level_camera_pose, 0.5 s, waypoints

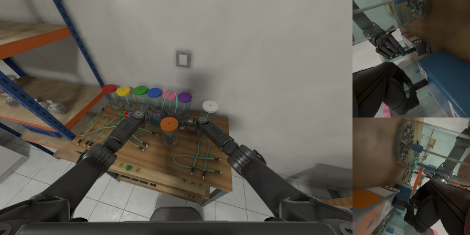R 2 607 520, -39 43 82, -91 -6 -40, 0, tips 15 33 90, 16 47 91, 5 38 52, -9 36 47, -18 35 42. L -89 583 566, 20 40 89, -97 -3 24, 0, tips 15 -31 91, 16 -45 92, 5 -38 52, -8 -36 47, -18 -35 43. Base. Head 0 49. Camera 674, 0 75 66, 100 0 0
R501652380461543582409494460000t500500500i500500500m500500500r500500500l500500500 L478646392520540589403497524000t500500500i500500500m500500500r500500500l500500500 B500500500 E500500

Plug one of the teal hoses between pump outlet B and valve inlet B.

R501651380461544581409494460000t505525478i508472474 L478645392520541589403497524001t504475482i506523480m500501501r500501500 E501500
